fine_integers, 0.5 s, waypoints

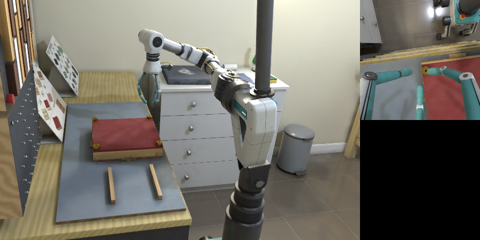R 343 -454 149, 0 0 -100, 61 79 0, 38, tips 0 -25 199, 22 12 199, -22 13 199. Base. Camera 617 1050 784, -24 -87 -43, -97 24 7
34333,-45423,14893,-10129,-29723,2,3811,0,-2548,19916,2212,1220,19934,-2232,1261,19947,0,0,0

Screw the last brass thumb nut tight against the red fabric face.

32964,-47454,17716,-10106,-29706,-37,3772,0,-2604,19994,2216,1232,19928,-2142,1193,19913,-6,40,3
